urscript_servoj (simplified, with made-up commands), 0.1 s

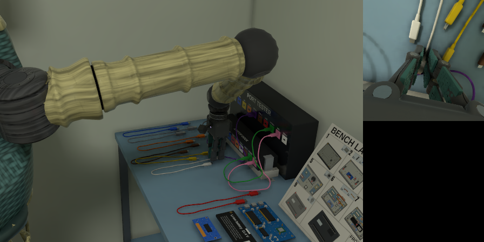R joints 101 40 46 90 101 53 -100, 795 -300 21, 0 0 -100, 61 79 1, 12. Torso joints 777. Base. Camera -471 -927 862, 76 47 -45, 53 -85 2
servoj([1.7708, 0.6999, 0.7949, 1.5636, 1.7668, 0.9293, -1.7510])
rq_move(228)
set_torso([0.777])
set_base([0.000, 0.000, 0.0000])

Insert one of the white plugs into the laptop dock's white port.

servoj([1.7759, 0.7018, 0.7944, 1.5708, 1.7659, 0.9309, -1.7466])
rq_move(255)
set_base([0.000, 0.000, 0.0001])
